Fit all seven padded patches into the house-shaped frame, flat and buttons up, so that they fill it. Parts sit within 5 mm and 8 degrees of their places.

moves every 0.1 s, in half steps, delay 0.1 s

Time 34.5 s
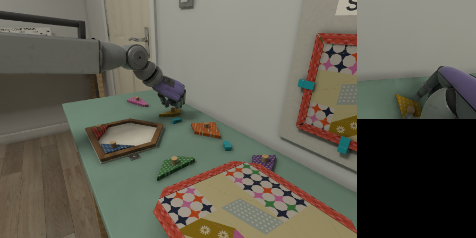C524 R494565433497588547600504500010t515527622i515568623m506537586r491531578l482532570e448518390

hold
R498506499t500504500
R497512500t500507500i500497500
R497516500t500505500i501494500
R497514500t500505500i501492499
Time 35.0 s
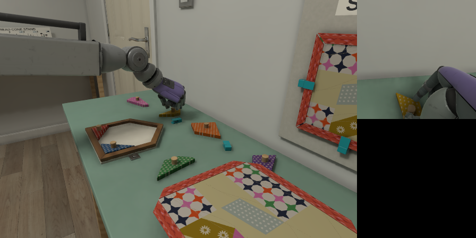C524 R494567433497588547600504500007t515530622i515567623m506537586r491531578l482532570e448520390

R498510499t500504500i500496500
Rt500504500i500497500
Rt499501499r500500499
Rt499505498i501493499m501498497r500499496l501499497
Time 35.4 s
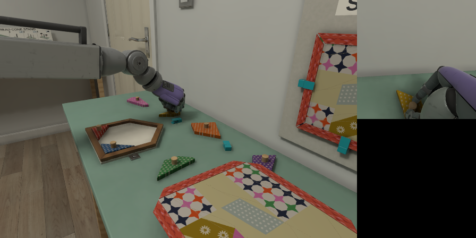C524 R494569433497588547600504500000t516535622i516562622m506536586r492531578l482532570e448522390

Rm501498496
Rt499507498i501492498m501498496r500499496l502499496
Rm500498496r500499496l502499496
Rm500498496r500499496
Rm500499496r500499496l501499496
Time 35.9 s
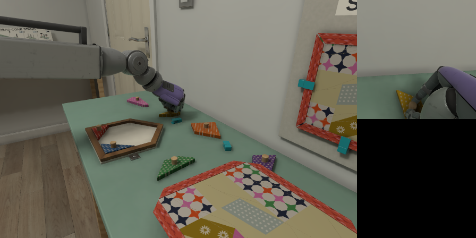C524 R494569433497588547600504500000t516535622i516561622m507534581r492530573l483531565e448522390

Rm500499496r500499496
R498498499m500499496r500499496
R498492499m500499496r500499496l500501498
R498486499
R500480497t499505499i501494499m500501498r500500497
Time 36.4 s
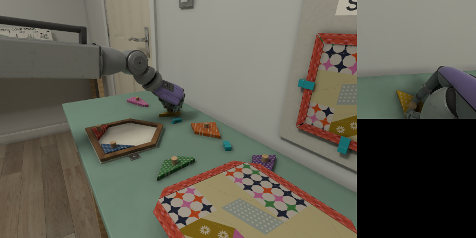C524 R494568433497588547600504500000t515535622i516560622m507532575r492528569l483530560e448521390

R500484497t500504499i501496499m500501500r500501499l500500501
Rm500501502l500500503
Rm500501503r500501501
Rm500500503l501501503
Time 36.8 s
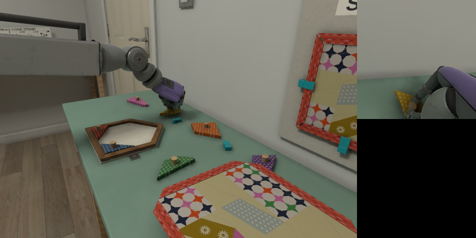C524 R494566433497588547600504500000t514535622i516560622m507533575r492529568l483531561e448519390

hold
R500488497
R500470497
R497450495500502500500
R490436490500508500500t502505498i500497499m500501501r499500500l500500502
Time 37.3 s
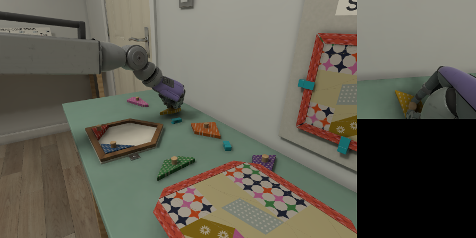C524 R494564433497588547600504500000t514535622i516560622m507533577r492530570l483531562e448518390

R482442481500516500500
R472462470502526501500
R467484461500534503500
R462496457500540503500
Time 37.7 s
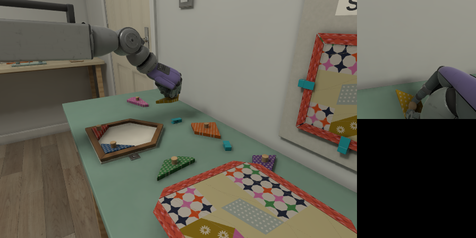C524 R491555430501588547600504491000t515535622i516560622m507534578r492530571l482531563e443509389

R461498456500542503500
R459500455500544503500i501496499
R459500455500544503500t501506498i501495499m500499499r500500498l501500500
R458500456499542502500t501507498i501493498m500499498r500500497l501500499
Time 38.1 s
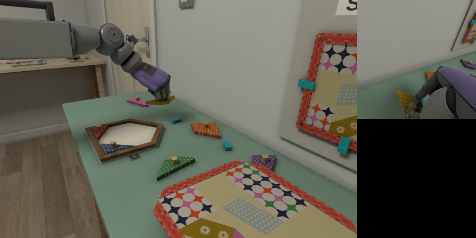C524 R485554422512588546593506465000t515535622i516561622m507534578r492530571l482531563e433509388

R459498455499542502500t501508498i501492498m500499497r500500496l501500498
R461498456500542503500m500500496r500499496l501500498
R461498456502544501500m500500497r500500496
R461500456502544501500m500500498l501500499
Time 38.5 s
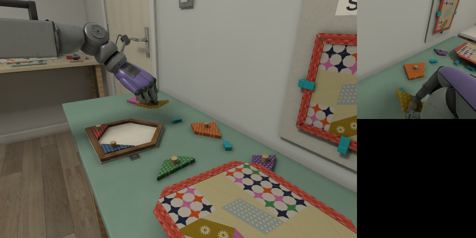C524 R477554414523588542580507441000t516535622i516560622m507533575r492529568l483531561e424508389

R460500458500544503500
R461500456500542503500
R461500456500542503500
R461500456502542501500
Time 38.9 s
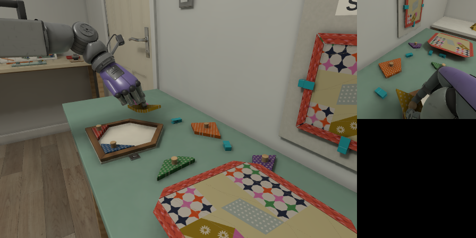C524 R470554405533588535560509421000t516536622i516560622m507533574r492530566l483531559e417508390

R461500459503544502500
R462500457503544502500
R462500457502544504500
R462500457500542503500
